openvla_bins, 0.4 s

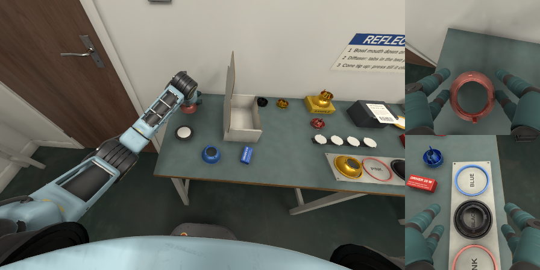R 775 88 508, 58 52 63, -10 81 -57, 92, tips 19 -54 131, 19 54 131, -19 54 131, -19 -54 131. L -67 -163 711, -4 0 100, 100 -9 4, 64, tips 19 40 131, 19 -40 131, -19 -43 131, -19 43 131. Base. Camera 1363, 0 -58 -82

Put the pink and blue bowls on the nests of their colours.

57 109 123 128 110 89 214 128 128 128 128 128 128 128 128 128 128 128 128 97 140 61 151 161 159 147 128 128 128 128 128 128 128 130 128 128 127 128 128 128 128
